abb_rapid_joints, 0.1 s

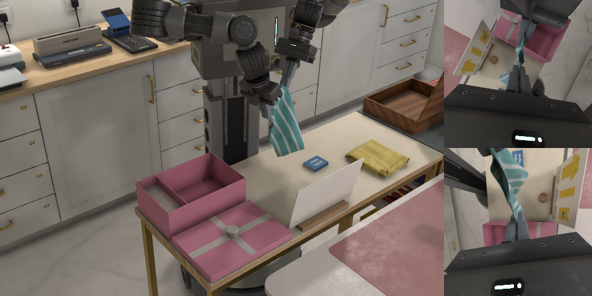R joints 115 23 -105 106 -60 33 58, 463 -75 307, -20 30 -93, 84 55 0, 3. L joints 140 14 -114 132 -37 1 -22, 412 1 372, 30 -41 -86, -81 -59 0, 2. Torso joints 772. Base. Camera 1737 -578 1053, -81 23 -54, 28 96 -1
T_ROB_R: MoveAbsJ [114.8,22.7,-104.8,106.1,-60.0,33.2,57.8], vmax, fine, tool0;
T_ROB_R: g_MoveTo 2.5;
T_ROB_L: MoveAbsJ [139.6,13.7,-113.6,132.0,-37.2,1.1,-21.6], vmax, fine, tool0;
T_ROB_L: g_MoveTo 2.2;
Set_torso [771.5];
Set_base [0.0,0.0,0.0];

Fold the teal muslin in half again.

T_ROB_R: MoveAbsJ [118.4,21.4,-106.4,105.0,-63.1,34.6,54.4], vmax, fine, tool0;
T_ROB_R: g_MoveTo 5.0;
T_ROB_L: MoveAbsJ [140.8,11.7,-113.5,132.0,-36.6,-1.4,-18.4], vmax, fine, tool0;
T_ROB_L: g_MoveTo 5.0;
